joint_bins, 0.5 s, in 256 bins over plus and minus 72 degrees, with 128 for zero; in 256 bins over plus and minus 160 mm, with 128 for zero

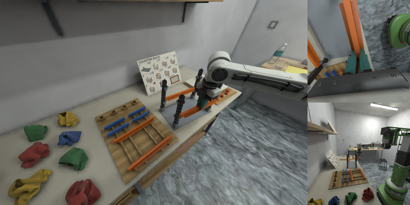R joints 94 83 -92 125 83 -92 -52, 674 -292 205, 0 0 -100, -99 14 1, 11. Torso joints 488. Base. Head -37 43. Camera 508 145 595, 58 -44 -68, -60 -80 0

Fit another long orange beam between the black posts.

126 120 121 106 118 135 113 1 128 128 128 128 128 128
